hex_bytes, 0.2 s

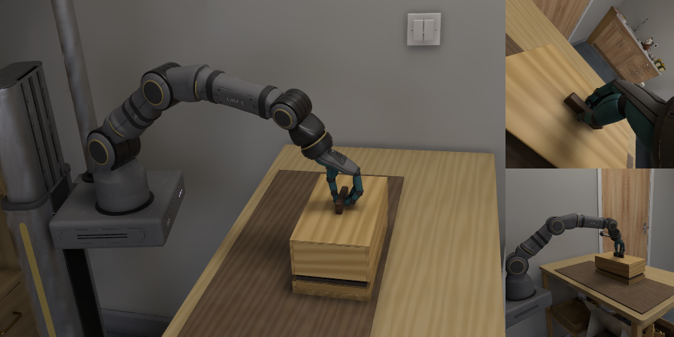R 130 620 1155, -7 100 4, 96 8 -28, 9, tips 13 29 106, 18 51 105, 4 50 104. Base. Camera 767, -4 42 91, 100 8 0

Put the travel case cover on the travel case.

800803812800800800FFF800800800800800800800800800800800800
